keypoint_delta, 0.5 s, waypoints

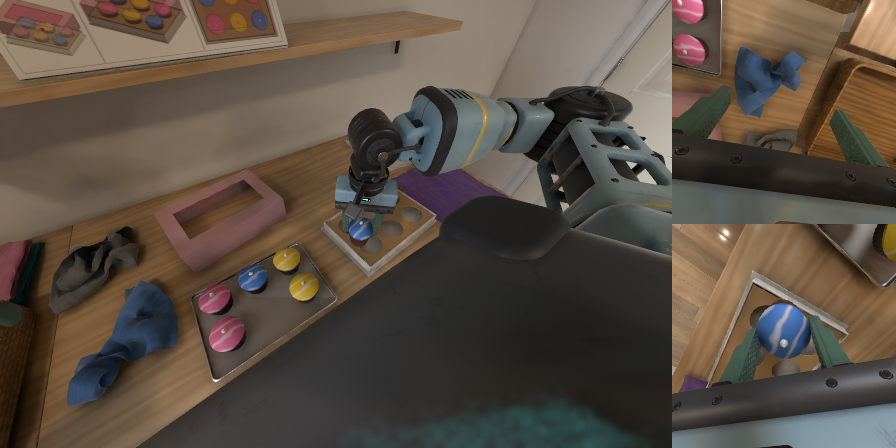R 55 387 316, -1 100 0, -99 -1 13, 54. L -417 255 48, 0 100 0, -81 1 -58, 110. Base. Head -35 50. Camera 511, 0 77 64, 100 0 0

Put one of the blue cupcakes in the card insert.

R657511621496500503504501497 L500500500 B500500500
